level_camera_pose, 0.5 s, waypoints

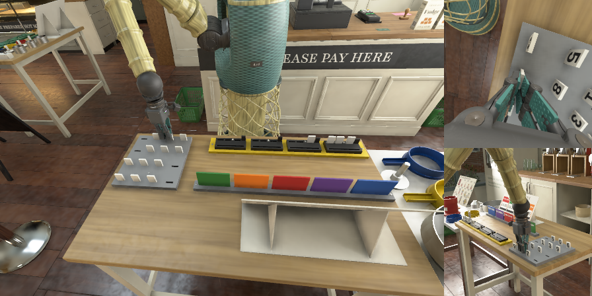R -271 564 684, 0 100 1, -11 1 -99, 5. Base. Camera 1408, -4 69 72, 100 6 0
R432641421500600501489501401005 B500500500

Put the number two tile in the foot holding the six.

R432636421500600501489501401000
